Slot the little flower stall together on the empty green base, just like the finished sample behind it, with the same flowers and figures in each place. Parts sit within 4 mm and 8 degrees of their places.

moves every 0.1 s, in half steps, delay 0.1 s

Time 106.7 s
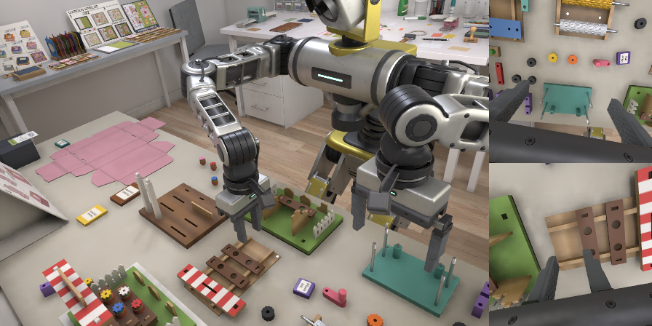C532 R486639393500600500430501428035e464573463 L545607350500600500437500578110e614570356

R482544481
R496530494
hold
hold
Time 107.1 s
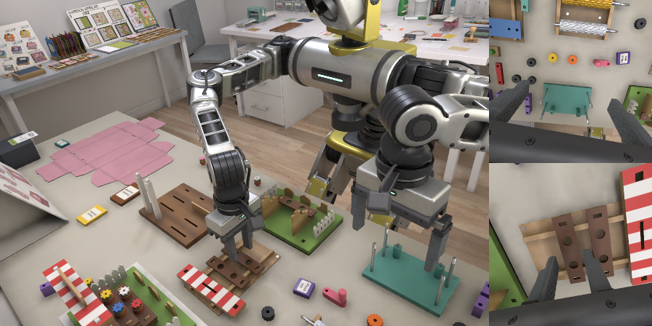C532 R482645389500600500430500428035e467578459 L544607350500600500437500578110e614570356

hold
R500514500
R502526498
R502528498
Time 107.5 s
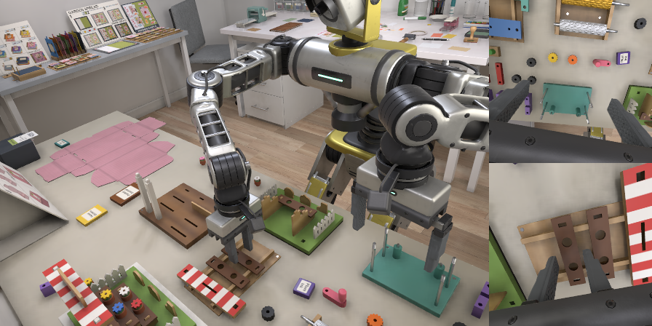C532 R482647389500600500430500428035e467578459 L544607350500600500437500578110e614570356

R500522500
R500512502
R500504500
hold
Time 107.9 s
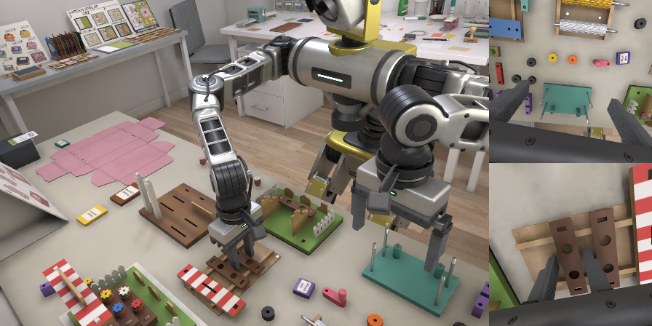C532 R482651389500600500430500428035e468581459 L544607350500600500437500578110e614570356

R500500500500500500465
hold
hold
hold
R500496500
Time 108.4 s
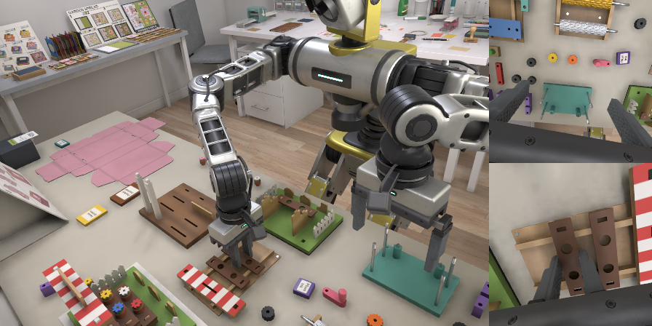C532 R482651389500600500430500428025e468581459 L544607350500600500437500578110e614570356

R502480500
R504458504
R515440517
R528434530
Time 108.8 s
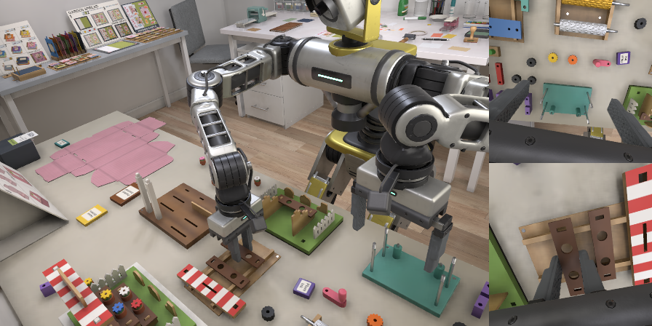C532 R483645390500600499430499428025e467579459 L544607350500600500437500578110e614570356

R544440545
R555452558
R561460563
R563464565
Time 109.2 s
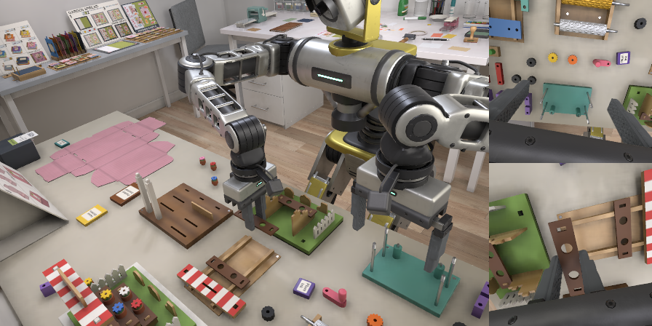C532 R493633400499600499430499428025e463570465 L544607350500600500437500578110e614570356

R563470565
R561480563
R552508554e498488506
R541540541502500498500
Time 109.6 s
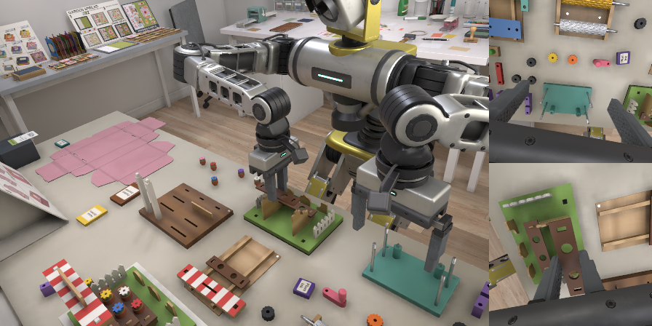C532 R506627414499600499430499428025e460564470 L544607350500600500437500578110e614570356

R524550522
R511544509
R502530502
R500516500
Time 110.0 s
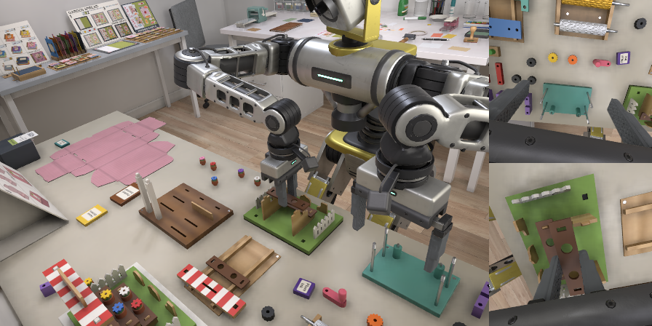C532 R510637419500600500430500428025e460567469 L544607350500600500437500578110e614570356

R500506500
R500502500
hold
hold
R500504500
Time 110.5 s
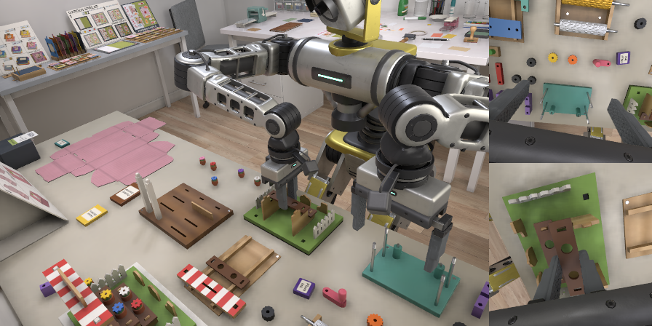C532 R510638419500600500430500428025e460568469 L544607350500600500437500578110e614570356

R500508500
R500510500
R500508500
R500508500
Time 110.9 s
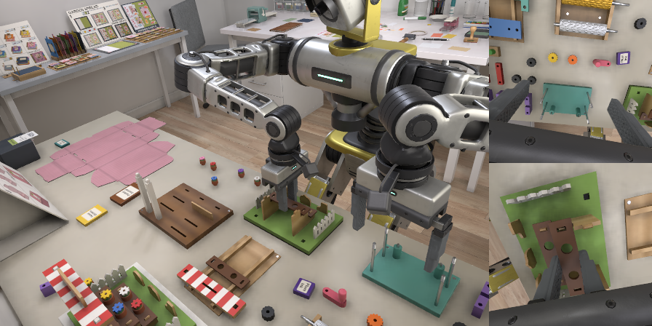C532 R510640419500600500430500428025e460569468 L544607350500600500437500578110e614570356

R500508500
hold
R500502500
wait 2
R500500500500500500515
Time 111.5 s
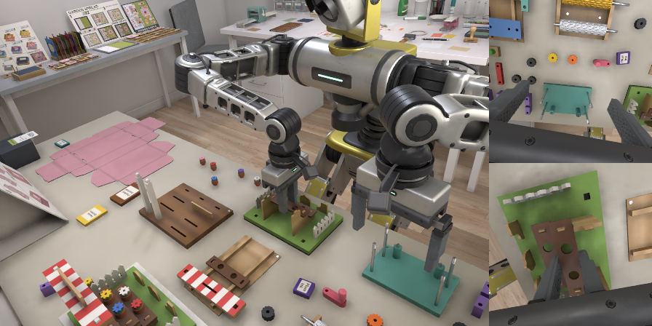C532 R510641419500600500430500428025e460570468 L544607350500600500437500578110e614570356

R500500500500500500510
hold
hold
R500496500
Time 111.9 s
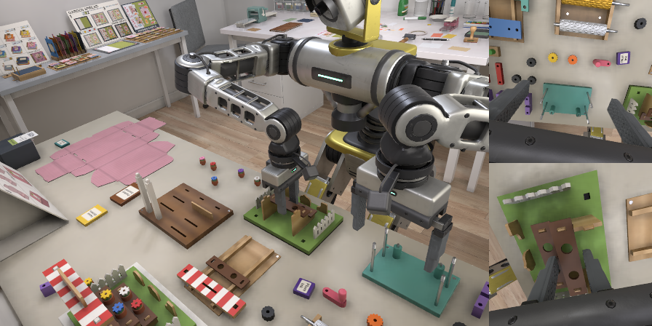C532 R510641419500600500430500428035e460570468 L544607350500600500437500578110e614570356

R498478498
R493462492
R472464472
R452478452
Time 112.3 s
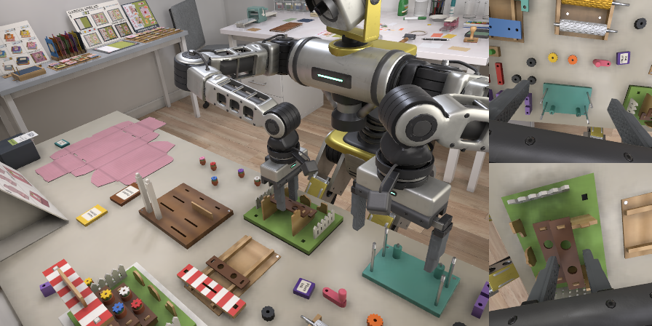C532 R510637418500600500430500428035e460568469 L544607350500600500437500578110e614570356

R439498437
R434512431
R430516431
R430516431
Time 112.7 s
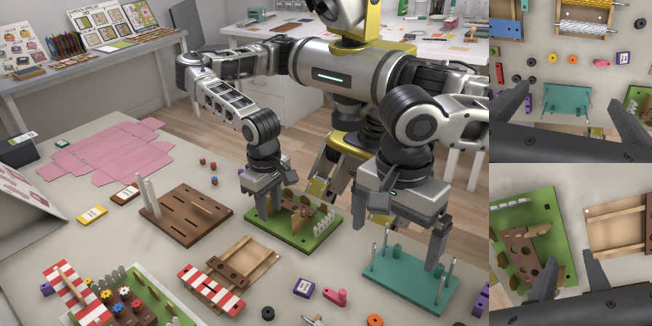C532 R497635405501600500430501428035e461569467 L544607350500600500437500578110e614570356

R432518431
R432518429
R435518433
R443520440
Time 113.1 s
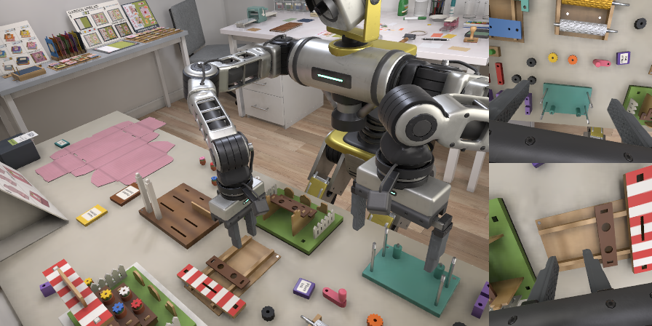C532 R483639390501600501430501428035e467575460 L544607350500600500437500578110e614570356

R463526459
R482532479
R493524492
hold
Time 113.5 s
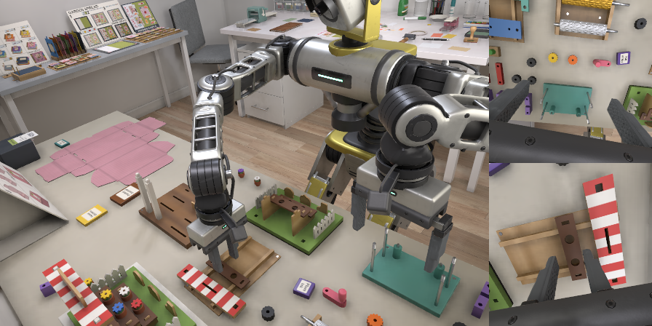C532 R474644381501600500430501428035e475580453 L544607350500600500437500578110e614570356

hold
hold
R498512498
R500524498
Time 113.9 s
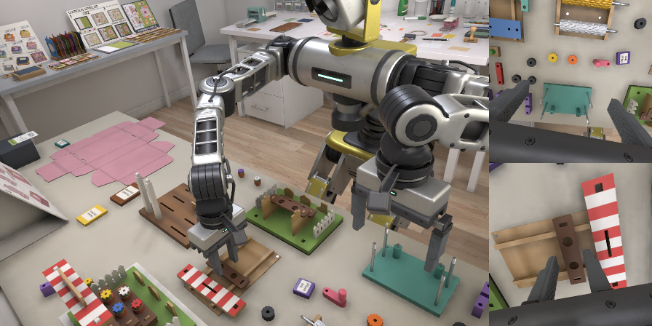C532 R474645381500600500430500428035e475581453 L544607350500600500437500578110e614570356

R502528498
R500522500
R500512500
hold
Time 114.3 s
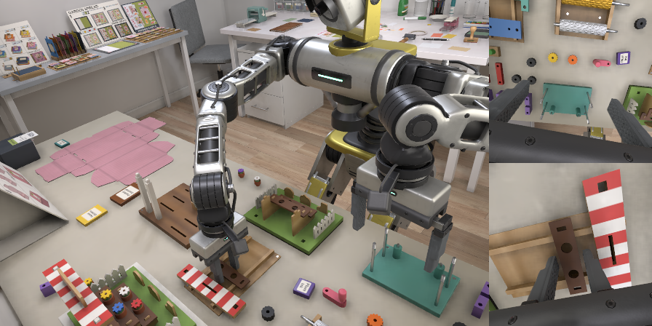C532 R474651381500600500431500428035e476584452 L544607350500600500437500578110e614570356

hold
R500500500500500500465
hold
hold
hold
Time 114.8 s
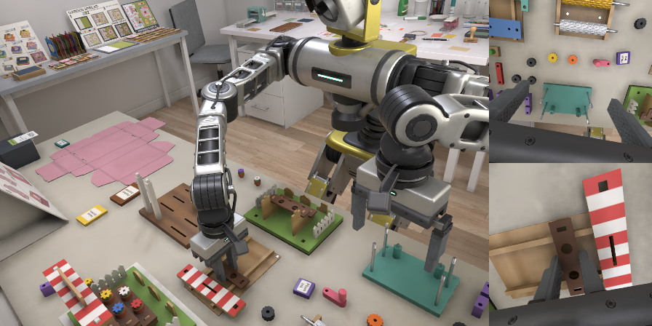C532 R474651381500600500430500428025e476584452 L544607350500600500437500578110e614570356

R500496500
R502474502
R506450506
R524438524
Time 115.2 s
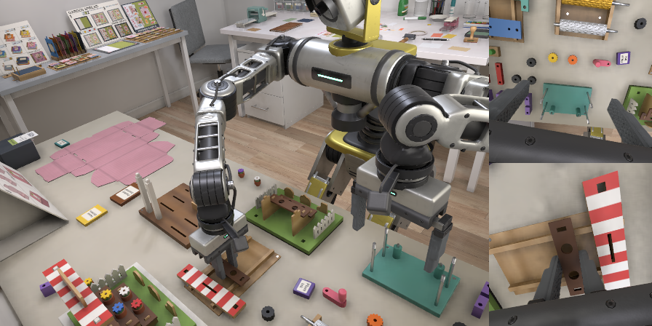C532 R474647381500600500430500428025e475583452 L544607350500600500437500578110e614570356

R544438547
R559448564
R570464573
R574474576e469464541
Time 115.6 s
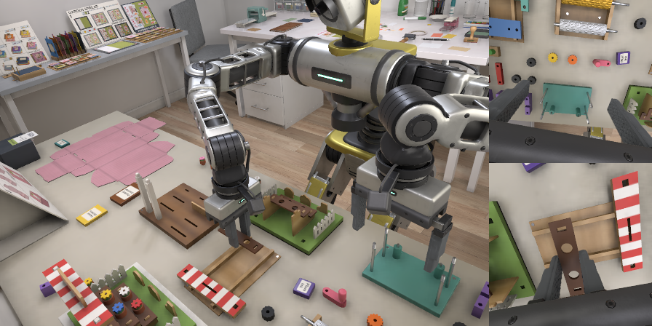C532 R484635392500600499431499428025e467573460 L544607350500600500437500578110e614570356

R574476576
R572476575
R568480569
R550498550
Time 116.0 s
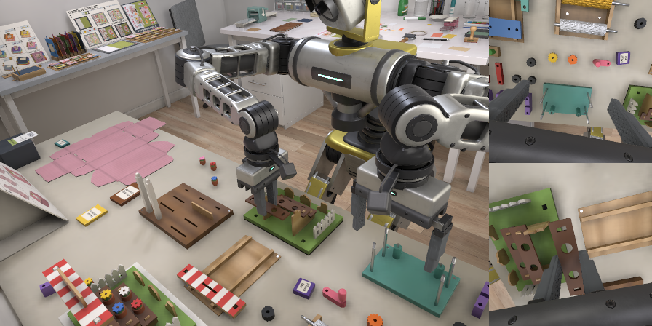C532 R500630408500600499431499428025e461566468 L544607350500600500437500578110e614570356

R528518530
R513524513
R504516504
hold
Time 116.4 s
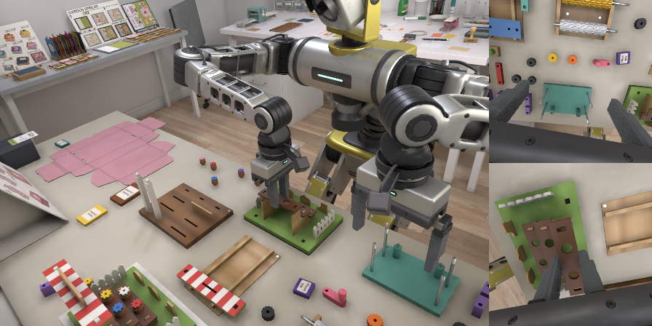C532 R505633414500600500430500428025e460566469 L544607350500600500437500578110e614570356

hold
hold
R500504500
R500508500
R500510500
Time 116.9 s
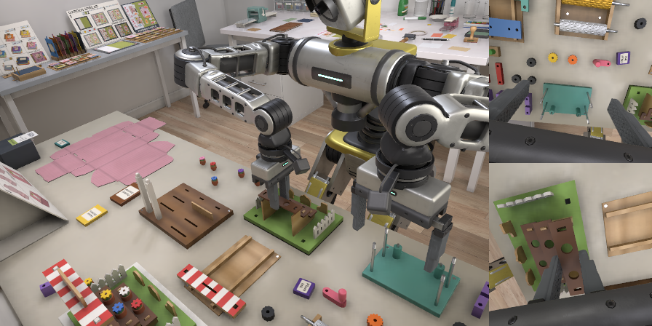C532 R505634414500600500430500428025e460567469 L544607350500600500437500578110e614570356

R500510500
R500510500
R500508500
R500504500
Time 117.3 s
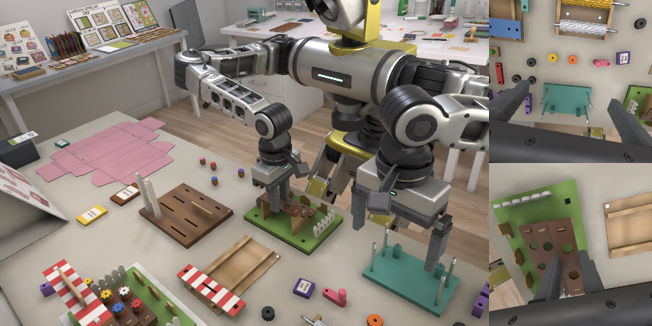C532 R505636414500600500430500428025e460568469 L544607350500600500437500578110e614570356

hold
hold
R500500500500500500514
R500500500500500500510
hold
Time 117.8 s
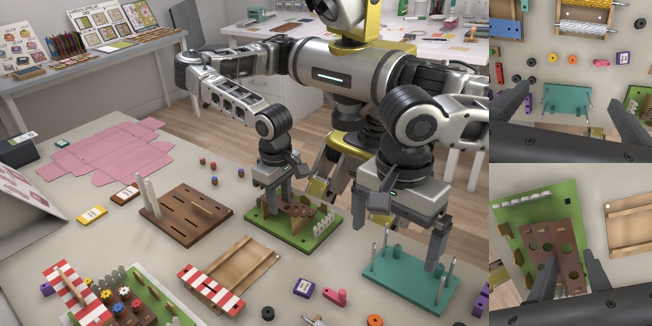C532 R505636414500600500430500428039e460568468 L544607350500600500437500578110e614570356

hold
R498488502
R496464504
R489456517500494500500
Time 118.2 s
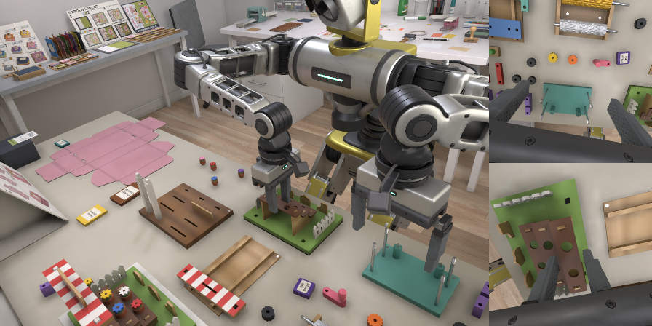C532 R505634414500600500430500428035e460568469 L544607350500600500437500578110e614570356

R479468536500484500500
R462484557500474500500
R450500576500466500500
R445508589500460500500
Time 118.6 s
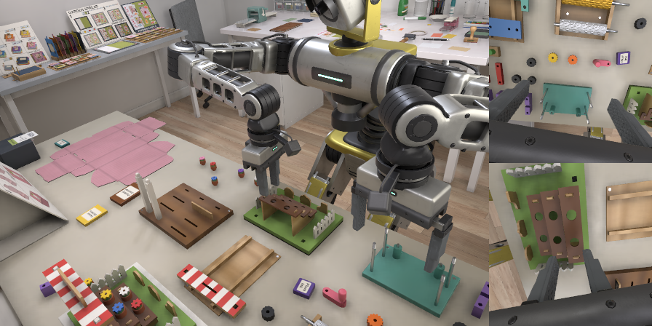C532 R499628423500600499442500419035e455564477 L545607350500600500437500578110e614570356

R443512591502460500500e464506603
R443512591502462500500e472506608
R443510589500462500500
R443510589500460502500
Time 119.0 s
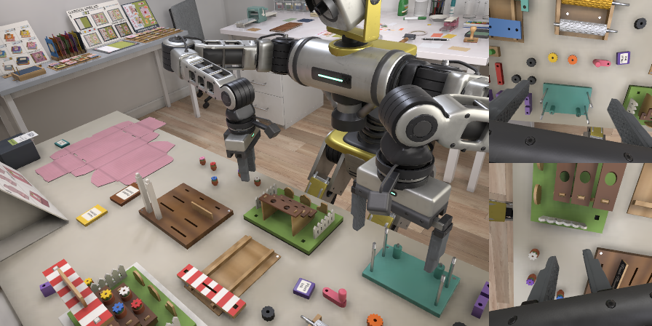C532 R487630443501600499468499405035e447566500 L544607350500600500437500578110e614570356

R443512591502460502500
R443512591502460500500
R443510589502460500500
R445510589502460500500
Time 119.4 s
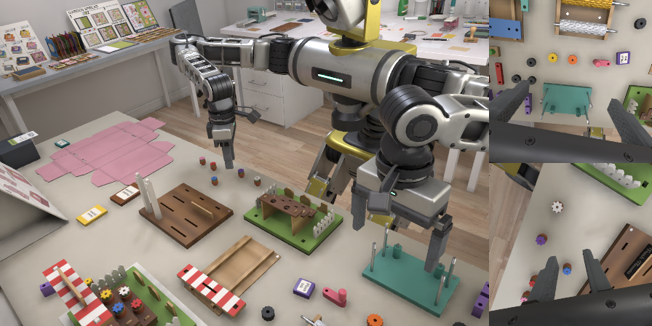C532 R474633463500600499498499400035e447570527 L544607350500600500437500578110e614570356

R443512589502460502500
R446516582500464502500
R455524572500468500500
R468534551502476500500
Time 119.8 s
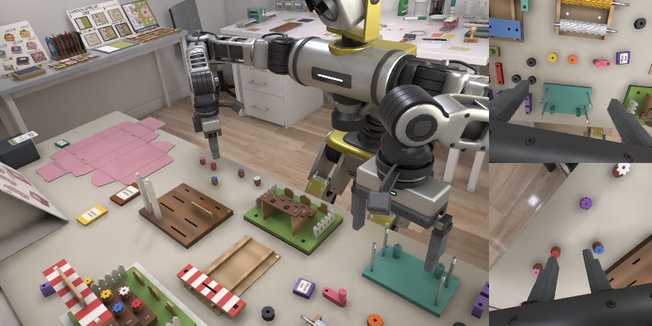C532 R462636481500600499525499403035e456575551 L544607350500600500437500578110e614570356

R482542525
R495536508
hold
R500504500
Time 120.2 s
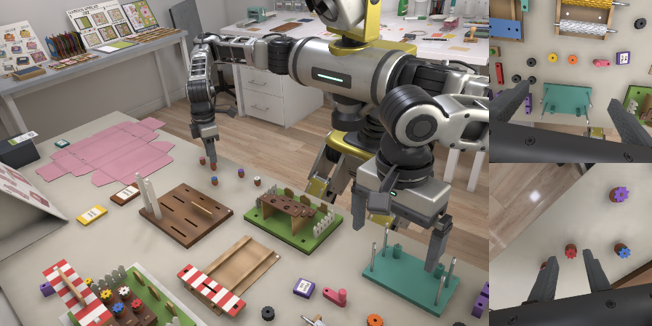C532 R459644486500600500533500406035e461578558 L544607350500600500437500578110e614570356

hold
hold
R500514498
R500530498
R500532498e493500492
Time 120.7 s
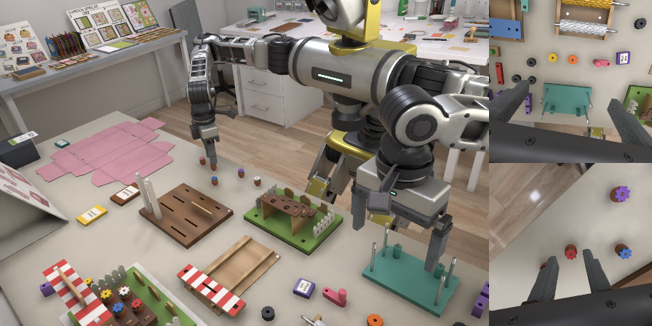C532 R459645486500600500533500405035e461579557 L545607350500600500437500578110e614570356

R500524500e494498494
R500512500
hold
hold
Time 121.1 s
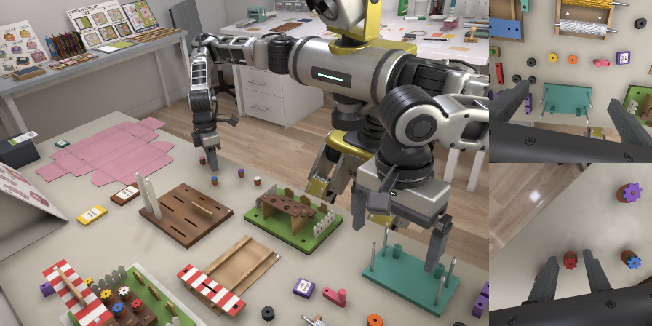C532 R459650486500600500533500405035e460579556 L545607350500600500437500578110e614570356

R500500500500502500465
hold
R500500500500500500500
hold
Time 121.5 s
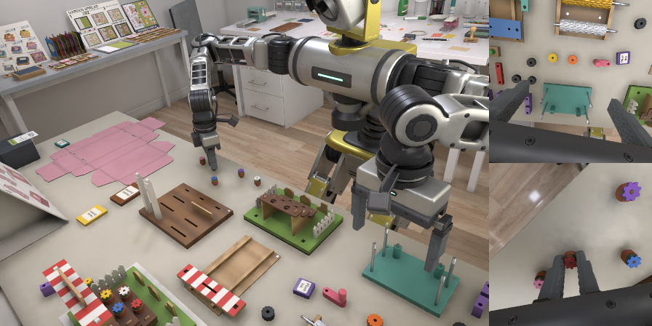C532 R459650486500600500532500405017e460579556 L544607350500600500437500578110e614570356

R502488500
R502464498
R511442485
R528430468
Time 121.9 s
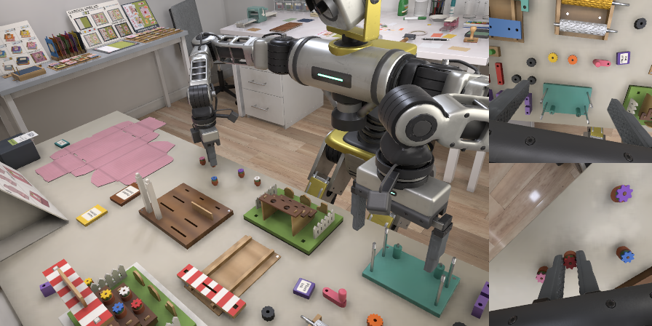C532 R459645485500600500532500405017e460578557 L544607350500600500437500578110e614570356

R546440450500494500500
R561464433500482500500e455470417
R570484422500478500500
R572492420500480498500
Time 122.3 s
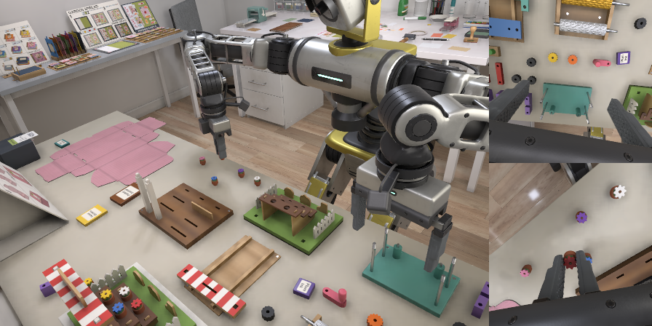C532 R470634473499600500540500408017e454573546 L544607350500600500437500578110e614570356

R574496422500482498500
R572496420500484498500
R572494420498484500500
R572496420498484500500e502486375
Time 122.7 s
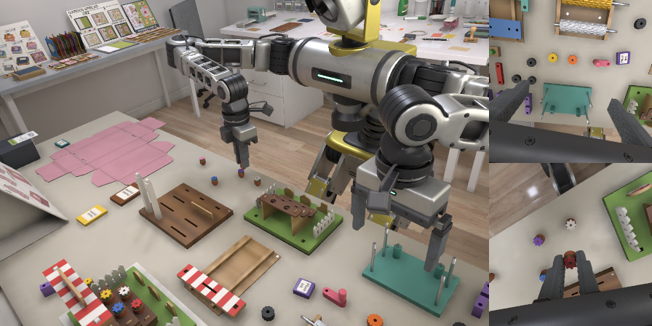C532 R486633456500600501552501414017e446569518 L544607350500600500437500578110e614570356

R572496420498484498500e516486376
R572494420500484498500
R572496420500482500500
R572496420498482500500
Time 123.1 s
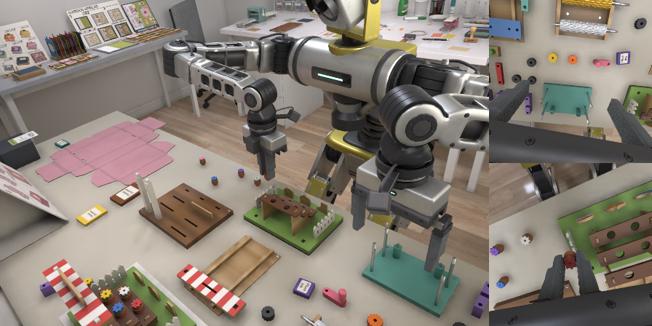C532 R502632439500600501562501421017e449567491 L544607350500600500437500578110e614570356

R568500424498484498500
R565508429498484498500
R548522446500488500500
R526536470
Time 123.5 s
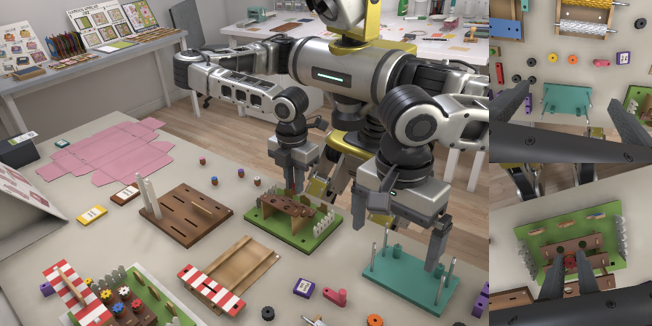C532 R517633423500600500571500430017e460568469 L544607350500600500437500578110e614570356

R507536489
R500524498
R500512500
hold
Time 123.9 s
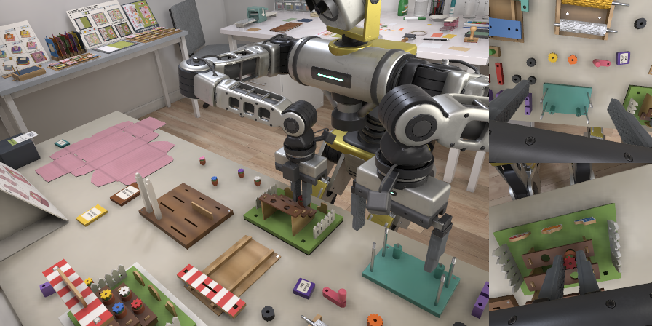C532 R519639420500600501572500430017e463572464 L544607350500600500437500578110e614570356

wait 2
R498500500
R498502498
R498508498
R500512500
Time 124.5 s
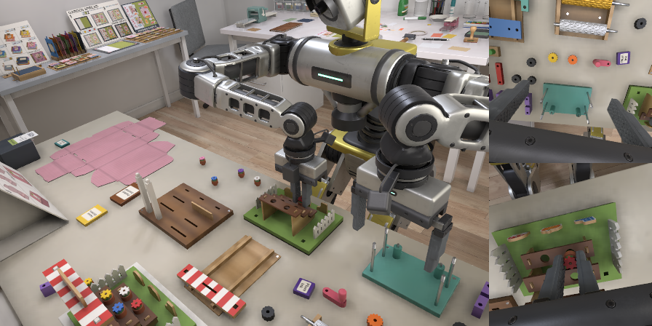C532 R519640420500600500572500430017e463572464 L544607350500600500437500578110e614570356

R500512500
R500510500
R500506500
hold
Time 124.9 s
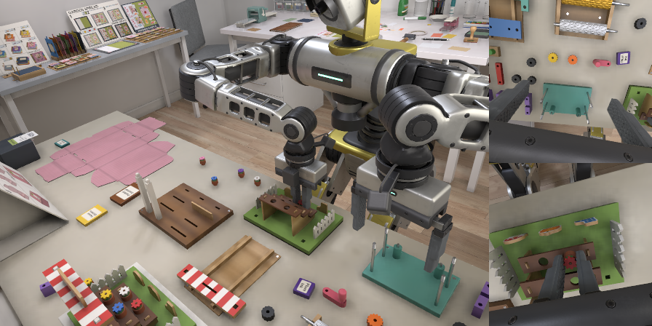C532 R519642420500600501572500430017e463573464 L544607350500600500437500578110e614570356

hold
R500500500500500500515
R500500500500500500508
hold
hold
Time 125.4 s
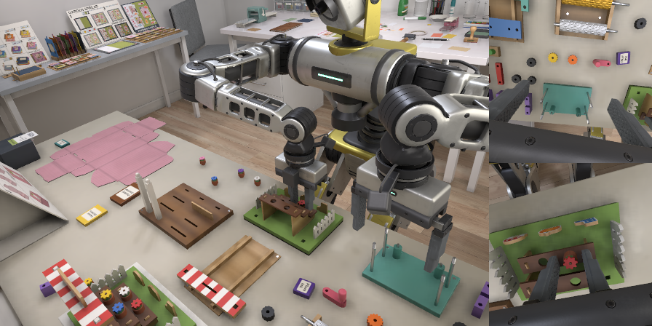C532 R519642420500600500572500430025e463574464 L544607350500600500437500578110e614570356

R500498500
R500480502
R496460506
R484450523498498500500
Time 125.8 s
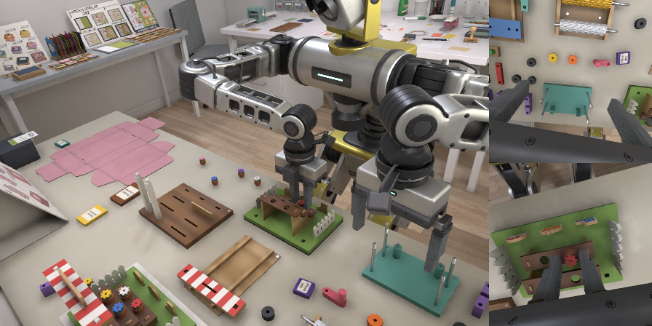C532 R519639420500600500572500430025e463573464 L544607350500600500437500578110e614570356

R469454545500496500509
R459478563500486500500e459480565
R452504576500476500500e456494578
R448516580500476500500
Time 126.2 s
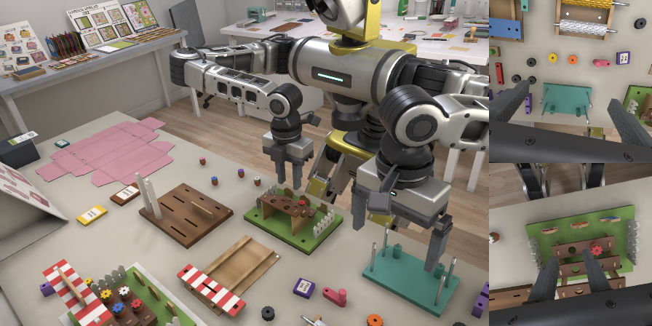C532 R511632431500600499577500436034e457567474 L545607350500600500437500578110e614570356

R448518580502480500500
R450518580502480500500
R450518578500480500500
R452520574500482500500
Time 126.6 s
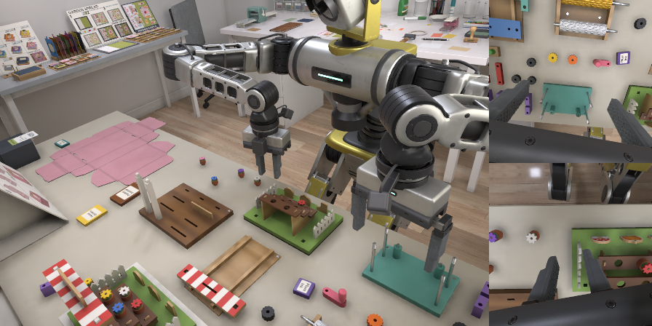C532 R500636449500600499586499449034e448570494 L544607350500600500437500578110e614570356

R459522565502484502500
R473528542502490502500
R487532519
R496522506e500502502
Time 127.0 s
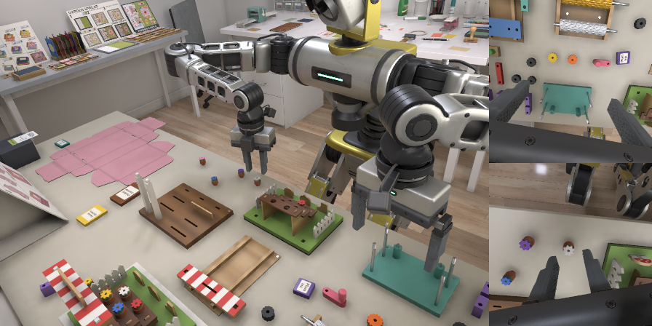C532 R493642460500600499591500458034e445573513 L544607350500600500437500578110e614570356

Re500494498
hold
hold
R500514498500504500500
